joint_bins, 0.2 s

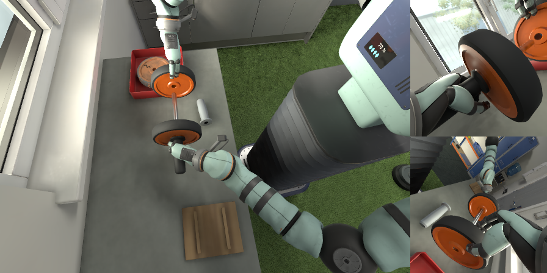R joints 61 67 -64 87 130 -65 -49, 514 -255 1042, 17 -5 -98, 9 100 -4, 27, tips 13 19 104, 18 58 105, 4 58 105. L joints 51 26 -70 75 -2 -27 100, 564 -33 930, 30 -46 -83, -85 28 -46, 0, tips 16 -29 105, 17 -35 76, 4 -25 65. Torso joints 365. Base. Camera 509 190 1521, -8 -38 -92, -97 23 -1

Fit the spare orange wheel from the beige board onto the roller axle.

132 124 125 129 121 129 135 39 128 128 128 128 128 128 128 128 128 128 128 128 128 128 128 128 1 128 128 128 128 128 128 128 128 128 128 128 128 128
